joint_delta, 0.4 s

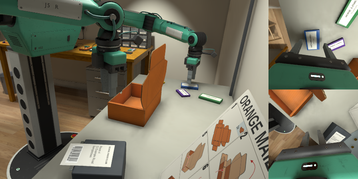R joints 102 34 -106 92 100 -81 -18, 627 -162 972, -2 0 -100, 96 -27 -2, 30. L joints 73 53 -80 76 81 -83 30, 666 434 848, 0 -1 -100, 13 -99 1, 76. Torso joints 614. Base. Camera 1009 -572 1213, -53 75 -39, 81 59 3

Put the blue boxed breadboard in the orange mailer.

R500500500500500500500500 L478502484501495536633478
